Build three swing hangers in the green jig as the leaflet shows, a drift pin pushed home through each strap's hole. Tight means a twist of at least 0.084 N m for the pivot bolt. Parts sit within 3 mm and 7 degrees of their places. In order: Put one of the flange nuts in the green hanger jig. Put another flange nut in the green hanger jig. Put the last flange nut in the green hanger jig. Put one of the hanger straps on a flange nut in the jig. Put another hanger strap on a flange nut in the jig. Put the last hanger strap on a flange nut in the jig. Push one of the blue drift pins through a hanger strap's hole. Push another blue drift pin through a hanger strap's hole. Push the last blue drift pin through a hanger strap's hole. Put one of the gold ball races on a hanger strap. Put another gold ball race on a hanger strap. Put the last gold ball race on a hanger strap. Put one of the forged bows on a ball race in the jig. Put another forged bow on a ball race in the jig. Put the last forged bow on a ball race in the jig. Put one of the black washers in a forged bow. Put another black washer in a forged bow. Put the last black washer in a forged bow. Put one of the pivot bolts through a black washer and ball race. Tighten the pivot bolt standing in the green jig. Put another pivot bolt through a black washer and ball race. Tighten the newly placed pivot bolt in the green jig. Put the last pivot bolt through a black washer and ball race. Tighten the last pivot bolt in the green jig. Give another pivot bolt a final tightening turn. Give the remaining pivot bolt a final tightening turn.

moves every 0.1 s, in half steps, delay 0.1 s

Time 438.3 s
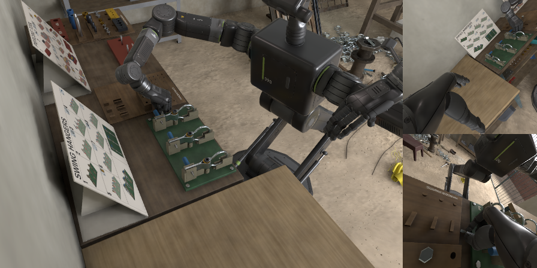C545 R468713496500600500600500509000t514539624i516555625m507543571r490540563l479539557e468649560 L597637398500600500598500521096t515512623i521394624m504394625r487393622l472396602e666651399

Rm500500497r500500497l500500498
Rm500500497r500500497l500500498
hold
Rt503516494m500500497r500501497l500501498
R502492502
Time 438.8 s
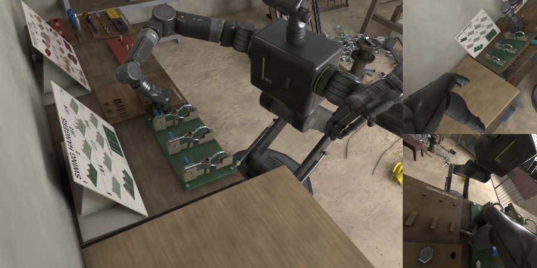C545 R468713496500600500600500509000t514539624i516555625m507544567r491540559l479539553e468649560 L597637398500600500598500521096t515512623i521394624m504394625r487393622l472396602e666651399

R502484502m500500497
R502476504
R503472506m500501498r499501499l500501499
R503470506
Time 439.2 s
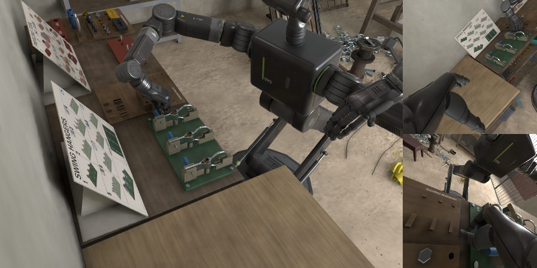C545 R468711496500600500600500509000t515538624i516555625m507544564r491541557l479540552e469649560 L597637398500600500598500521096t515512623i521394624m504394625r487393622l472396602e666651399

R501472506
R500482504
Rr500502499l500501500
hold
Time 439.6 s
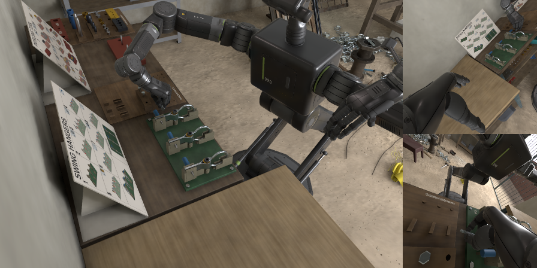C545 R468706497500600500600500509000t515539624i516555625m507545563r490542556l478541551e469647562 L597637398500600500598500521096t515512623i521394624m504394625r487393622l472396602e666651399

hold
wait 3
R498474504502504500500
R495452508502510500500
R487438515502520502500e508474521
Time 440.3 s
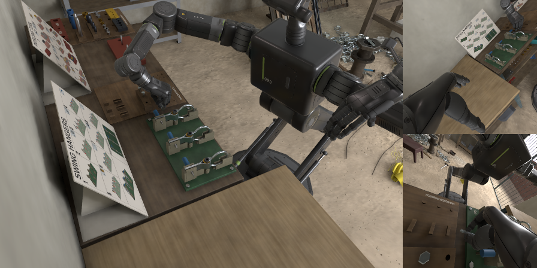C545 R468705497500600501600500508000t515539624i516555625m507545563r490543556l478542551e469647562 L597637398500600500598500521096t515512623i521394624m504394625r487393622l472396602e666651399

R478442524504530502500
R469450531506538499500
R463462537508540497500
R459472540506540497500
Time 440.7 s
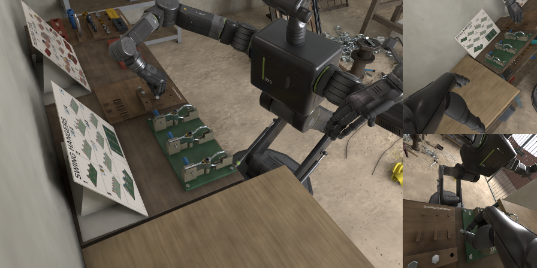C545 R464693501500600503599500489000t515539624i516555625m507545563r490543556l478542551e471643567 L597637398500600500598500521096t515512623i521394624m504394625r487393622l472396602e666651399

R457480542506540499500
R457488542506540499500e509500531
R456494544506540497500e509500529
R456500544506540497500
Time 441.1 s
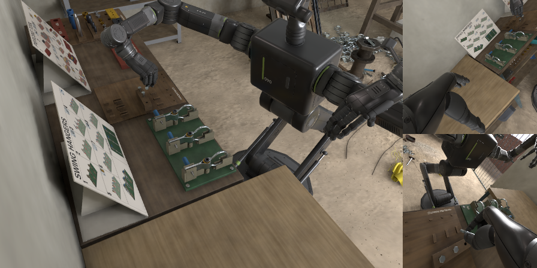C545 R455689509503600507592500461000t515539624i516555625m507545563r490543556l478542551e472643574 L597637398500600500598500521096t515512623i521394624m504394625r487393622l472396602e666651399

R454506544506538497500
R454512544506538497500
R452520546506540497500
R454528546506540497500
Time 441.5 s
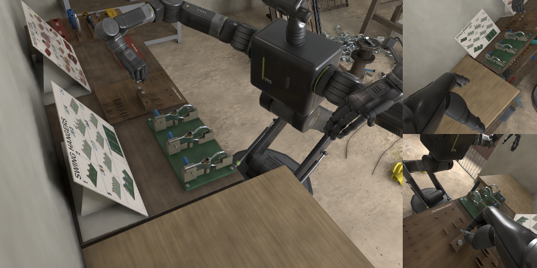C545 R446691518508599510578500437000t515539624i516555625m507545563r490543556l478542551e474645580 L597637398500600500598500521096t515512623i521394624m504394625r487393622l472396602e666651399

R454538548504540496500
R456550546504538496500
R457560542504534496500t504516494
R467556531502526498500
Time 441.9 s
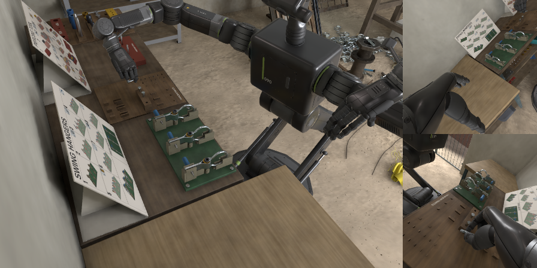C545 R436698528514598510557500418000t515539624i516555625m507545563r490543556l478542551e475650584 L597637398500600500598500521096t515512623i521394624m504394625r487393622l472396602e666651399

R480546520502518500500
R493530511
R498520504
R502514500
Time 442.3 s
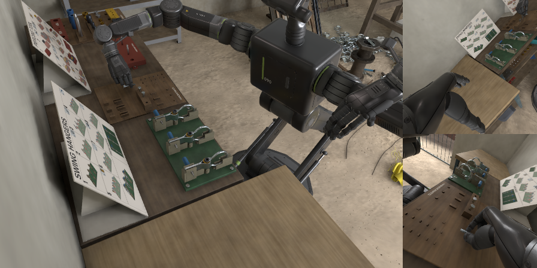C545 R431709532517598509545501411000t516538624i516555625m507545563r490543556l478542551e475654585 L597637398500600500598500521096t515512623i521394624m504394625r487393622l472396602e666651399

R502512498
R502508500
hold
hold
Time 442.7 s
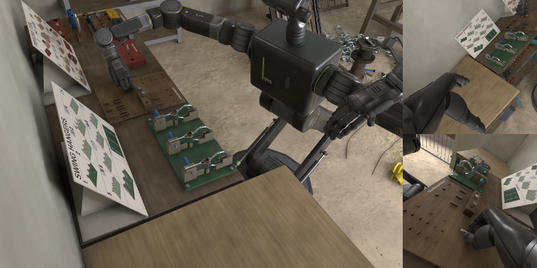C545 R431712532517598509545501411000t516538624i516555625m507545563r490543556l478542551e474655585 L597637398500600500598500521096t515512623i521394624m504394625r487393622l472396602e666651399

Rt502512496i502488496
Rt501504499i501496499
Rt500499500i500501500
Rt500499500i500501500
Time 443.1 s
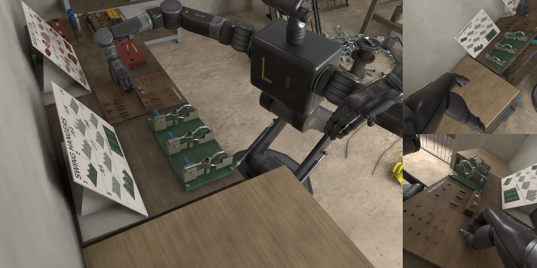C545 R431711532517598509545501411000t515538624i517556626m507545563r490543556l478542551e474655585 L597637398500600500598500521096t515512623i521394624m504394625r487393622l472396602e666651399

Rt500498500i499502500
Rt500498500i499502500
Rt500494500i499506500m500500502r500499501l500499501
Rt500492500i499508500m500498504r500499502l500500503
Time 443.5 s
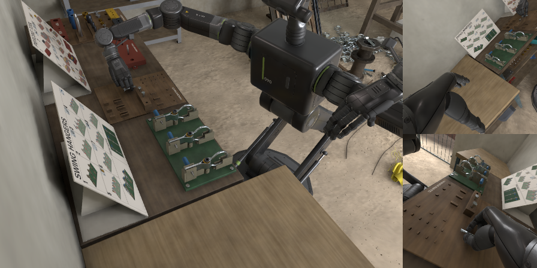C545 R431711532517598509545501411000t515536624i516557625m507545563r490543556l478542551e474655585 L597637398500600500598500521096t515512623i521394624m504394625r487393622l472396602e666651399

Rt500492500i499509500m500499507r500498506l500499504
Rt500493500i499508500m500500504r500499504l501498506
Rm500500503r500498506
Rm499500502r500499505l500500502
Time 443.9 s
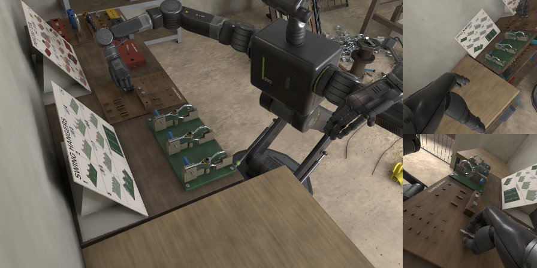C545 R431711532517598509545501411013t515527624i515566625m507544569r490541561l478540556e474655585 L597637398500600500598500521096t515512623i521394624m504394625r487393622l472396602e666651399

Rt500506499i500497499m499500504l501500502
Rt501512498i502491498m500500501r500500499l501500499
Rt500510499i501493499m500500497r500500497l501501498
Rt500506499i500494499m500500497l501500498
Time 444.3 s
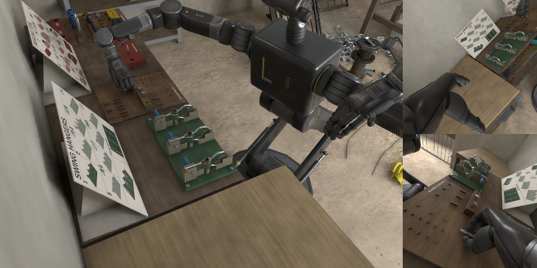C545 R431712532517598509545501411004t516534623i516562624m506543572r490540564l479540558e474655585 L597637398500600500598500521096t515512623i521394624m504394625r487393622l472396602e666651399

Rt500504499i500496499m500500497r500500497l500500498
Rt500493502i499505502m500500502r500500502l500498503
R502496500i499506502r500501503
Rl500499503
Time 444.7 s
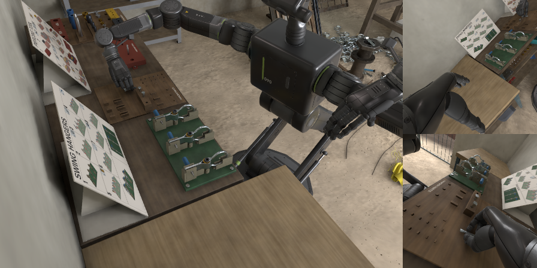C545 R431712532517598509545501411002t516535623i516561624m506543569r490540563l479539557e474655585 L597637398500600500598500521096t515512623i521394624m504394625r487393622l472396602e666651399

Rm500500502r500500502
R502498500m500500502
Rt500498500m500500502
Rt499498500m500500502
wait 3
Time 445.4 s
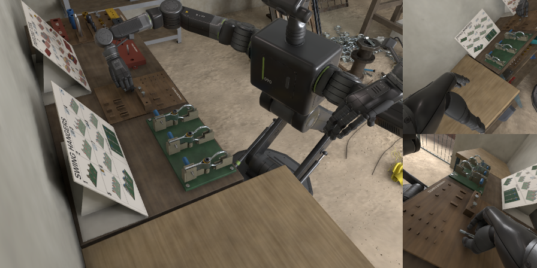C545 R431711532517598509545501411010t515529624i515565625m506543574r490540566l479539559e474655585 L597637398500600500598500521096t515512623i521394624m504394625r487393622l472396602e666651399

hold
R492496497503500490500
R483496491506498481500
R479500488508494479500
R483504487509494483500t500501500
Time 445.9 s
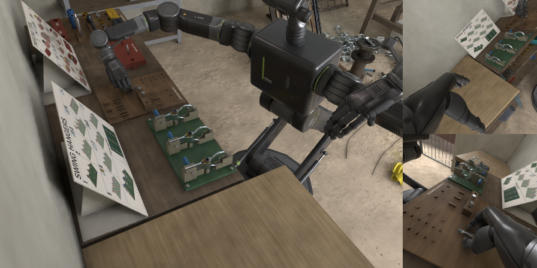C545 R429711531525596512546500411010t515529624i515565625m506543574r490540566l479539559e472655579 L597637398500600500598500521096t515512623i521394624m504394625r487393622l472396602e666651399

R491504493507496489500
R498504498
hold
hold
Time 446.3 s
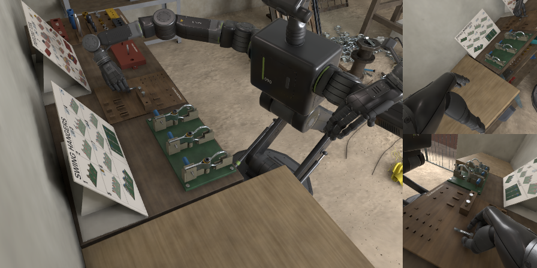C545 R428711530530594517548500412010t517529625i515565625m506543574r490540566l479539559e469657567 L597637398500600500598500521096t515512623i521394624m504394625r487393622l472396602e666651399

hold
Rt498503500i500498500
Rt498505500i500496500
Ri500495500
Rt498507499i500495500
Rt498507499i500495500
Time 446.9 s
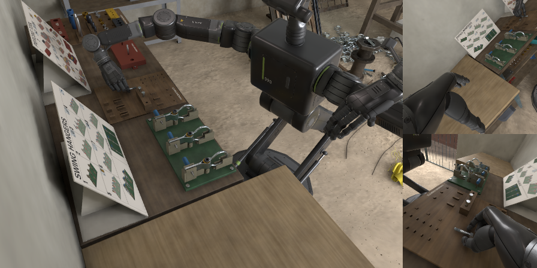C545 R427711530530594517548500412007t517530625i515561625m506543574r490540566l479539559e469657567 L597637398500600500598500521096t515512623i521394624m504394625r487393622l472396602e666651399

Rt498507499i500495500
Rt499506500i501495500
Rt499506500i501494500
Rt499506500i501495500
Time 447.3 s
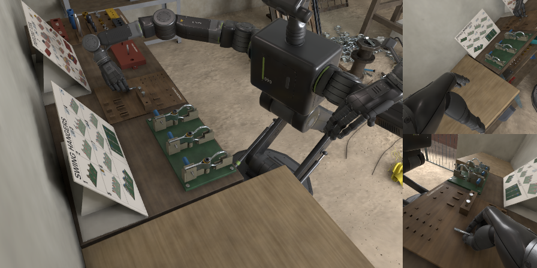C545 R427711530530594517548500412000t517535625i516556626m506543574r490540566l479539559e469657567 L597637398500600500598500521096t515512623i521394624m504394625r487393622l472396602e666651399

Rt498504499i500498499
Rt499510496i501492497m500500499r500500499
Rt500517493i502486494m500500497r500500497l501501498
Rt500520492i503483493
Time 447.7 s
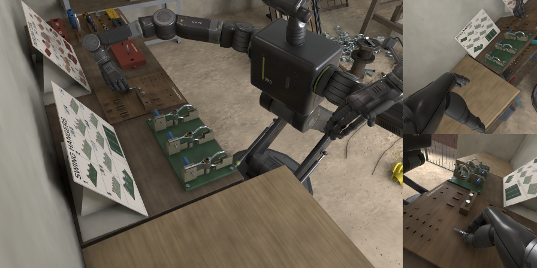C545 R427711530530594517548500412000t517536625i516554626m506543574r490540565l479539559e468657567 L597637398500600500598500521096t515512623i521394624m504394625r487393622l472396602e666651399

Rm500500497r500500497l501501497
Rm500500497r500500497
Rm500500497l500500498
Ri503483492m500500497r500500497l500500498
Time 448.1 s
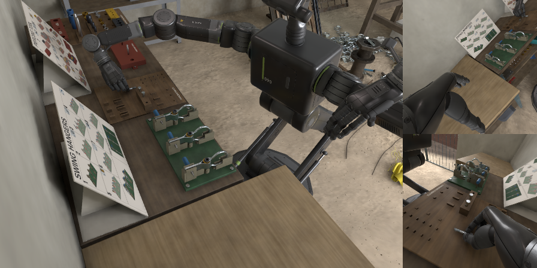C545 R427711530530594517548500412000t517538624i516553626m507543569r490540561l479540556e469657567 L597637398500600500598500521096t515512623i521394624m504394625r487393622l472396602e666651399

hold
R502496500m500500497r500501497l500501498
R502486502t500514495i497491496m500500497l500501498
R502480502t500504499i495498499m500501498
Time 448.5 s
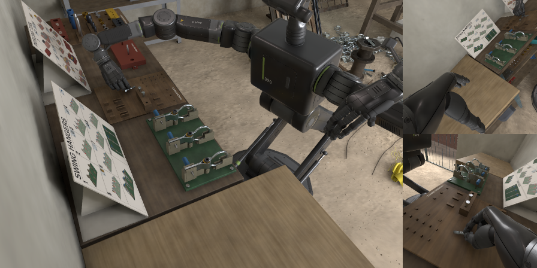C545 R428711530530594517548500412000t515542623i522548624m507543566r491541558l479540553e469657567 L597637398500600500598500521096t515512623i521394624m504394625r487393622l472396602e666651399

R502472502t502503499m500501501r499501501l500500501
R504462500496500504500t503505499i499496499
R506454499495502510500t504507498i501494498m500500502
R510446497491504517500t504508497i501493497
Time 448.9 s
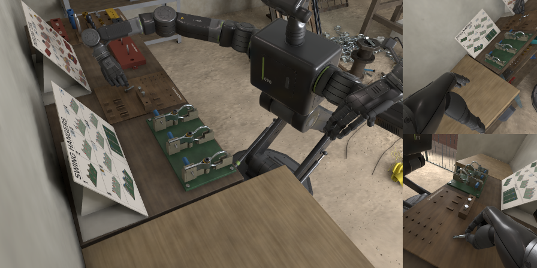C545 R428705530529595515548500412000t511541623i517550625m507544566r490542559l478541554e469655569 L597637398500600500598500521096t515512623i521394624m504394625r487393622l472396602e666651399

R517442492486508525500t505510497i502491497
R523442486483508532500t505511496i502491496m500500499r500500499l501500499
R527448484483510536500t505512496i502490496
R528458479483510536500t504509497i500492496m500500497r500501498l500501498
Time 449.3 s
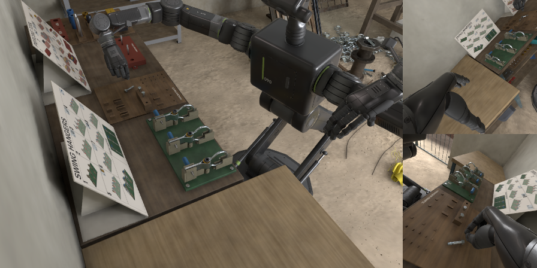C545 R430694527511599505544500410000t511542623i519549624m507544566r490542559l479541553e474651584 L597637398500600500598500521096t515512623i521394624m504394625r487393622l472396602e666651399

R528468479483510536500t504501500i499500500r500501498
R530474477483508536500i499501500m500501500r500501500
R530478477483508536500m500500502r500500502l501499501
R530484475485510535500t503502499m500500503r500499502l501499502
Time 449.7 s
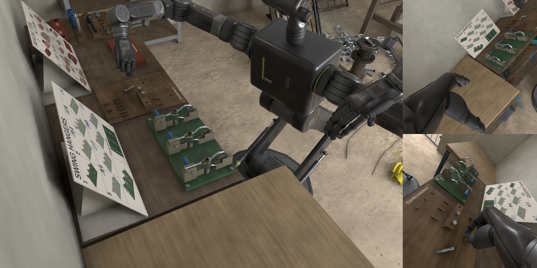C545 R435688522485599494538500407000t512540624i517551625m507544564r490542557l478542552e482653598 L597637398500600500598500521096t515512623i521394624m504394625r487393622l472396602e666651399

R530488475487510537500r500499502
R532492475487510537500m500500502
R532496475487508537500r500500501l500500501
R532500473487508537500t503502500
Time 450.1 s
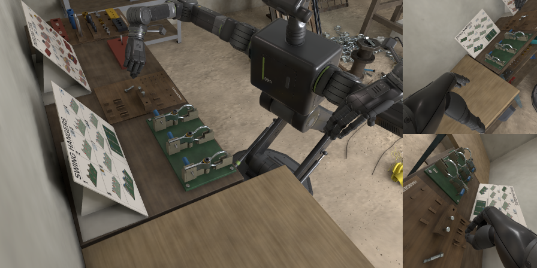C545 R440685517459591487531500405000t512540623i517551625m507544567r490542560l479541554e489658607 L597637398500600500598500521096t515512623i521394624m504394625r487393622l472396602e666651399

R532504471489508537500
R532506471489510539500
R532510471489510539500
R532516473489508539500
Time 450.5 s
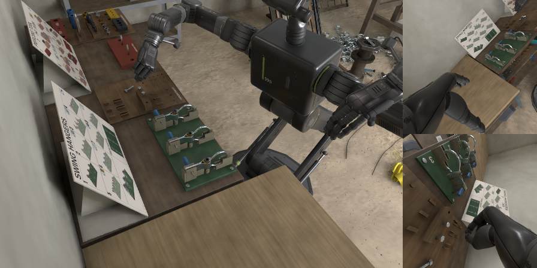C545 R446686511436575484524500403000t512540623i517551625m507544568r490542560l478540554e494662612 L597637398500600500598500521096t515512623i521394624m504394625r487393622l472396602e666651399

R530520471491508539500
R528524471493510539500
R526530472493510537500
R522530476493506533500
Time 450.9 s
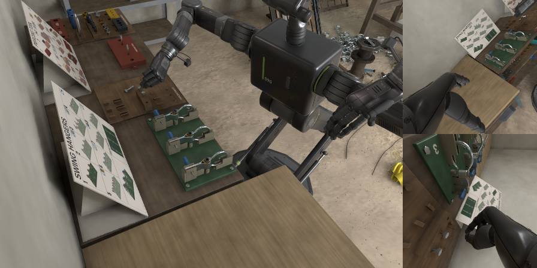C545 R451690505417554486518501402000t512540623i517551625m507544568r490542560l478540554e495664613 L597637398500600500598500521096t515512623i521394624m504394625r487393622l472396602e666651399

R517526482494504525500
R511516489497502516500
R506506495499502508500
hold
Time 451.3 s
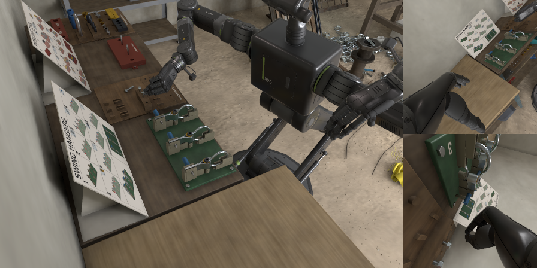C545 R454694502410541486515500401000t512540623i517551625m507544568r490542560l478540554e491663610 L597637398500600500598500521096t515512623i521394624m504394625r487393622l472396602e666651399

Rt503501499i501499500
hold
hold
hold
R498500500t502502500
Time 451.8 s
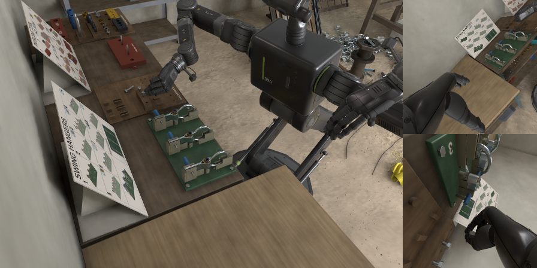C545 R454694502409540487515500401000t513540623i518551625m507544568r490542560l478540554e491663609 L597637398500600500598500521096t515512623i521394624m504394625r487393622l472396602e666651399

hold
R498500500t501500501i499502501m500499506r500499506l501499505
hold
Rt501501501
Rt502503501i500499500
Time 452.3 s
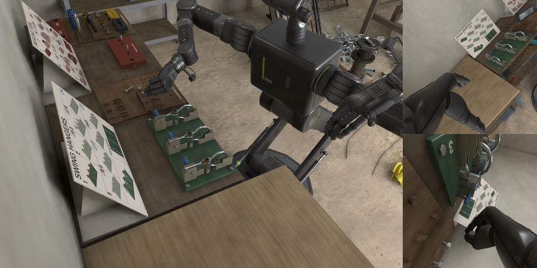C545 R454694502409540487515500401000t513539624i517553626m507543573r490541565l479539559e491663609 L597637398500600500598500521096t515512623i521394624m504394625r487393622l472396602e666651399

Rt501502499i500496499
Rt502509497i502488496m500500498r500500498l500500498
Rt503516494i503482493m500500497r500500497
Rt502508497i501491497m500500497r500500497l501500497
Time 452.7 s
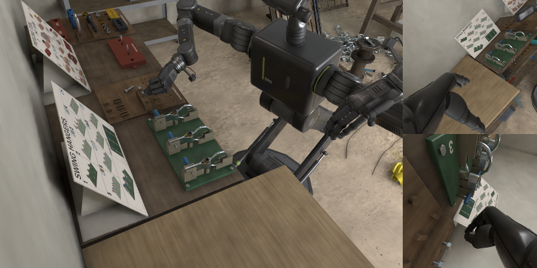C545 R454694502409540487515500401000t514540624i518550625m507543573r490541565l479539558e491663609 L597637398500600500598500521096t515512623i521394624m504394625r487393622l472396602e666651399

Rt502503499i501498499m500500497r500500497
Rt502502499i501499500m500500497r500500497l500500498
Rt501503499r500501498l500501499
Rt501503499i500501500m500500501r500500501
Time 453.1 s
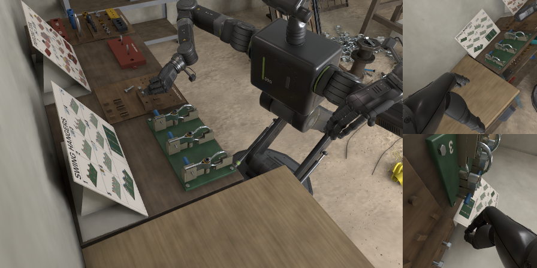C545 R454694502409540487515500401000t514539624i518550625m507543569r490541561l479540556e491663609 L597637398500600500598500521096t515512623i521394624m504394625r487393622l472396602e666651399

Rt501505498i500498499m500500501r500500501l500500501
Rt501503499i500501500
Rt501492502i499513503m500500501
Rt500475503i498535504m500500502r500500501
Rt500459501i498547501m500500504r500500502l500500501
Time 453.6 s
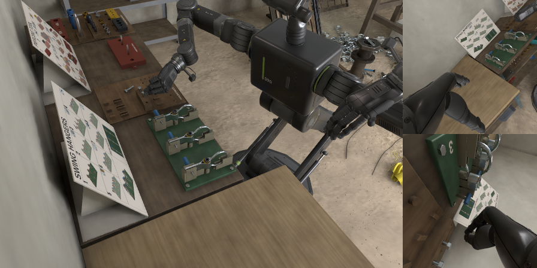C545 R454694502409540487515500401000t514538624i518551625m507543570r490541562l479540556e491663609 L597637398500600500598500521096t515512623i521394624m504394625r487393622l472396602e666651399

Rt501458497i499542496m500500504l500500502
Rt501470495r500500502
Ri500513496r500500502l500500502
hold
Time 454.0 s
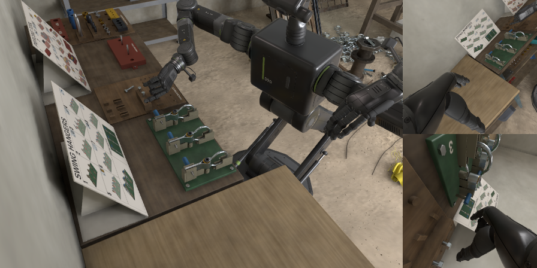C545 R454694502409540487515500401063t515493624i516600625m506543574r490541564l478540558e491663609 L597637398500600500598500521096t515512623i521394624m504394625r487393622l472396602e666651399

Rt500498500i500503500
Ri500501500l501499501
hold
R500496500t500509502i499491502
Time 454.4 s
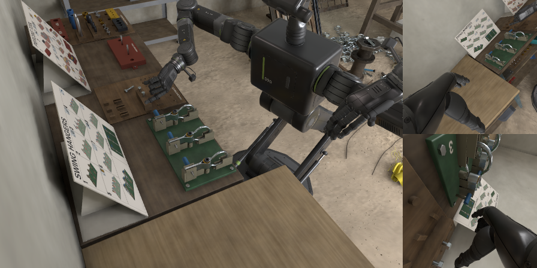C545 R454694502409540487515500401073t515487623i516606623m506543574r490541566l479539560e491663609 L597637398500600500598500521096t515512623i521394624m504394625r487393622l472396602e666651399

R500480500t500515502i499485502
R498464502500498496500t500516500i499483498
R493462507503496488500t500512495i500488493
R487472511504494478500t500510489i500489485
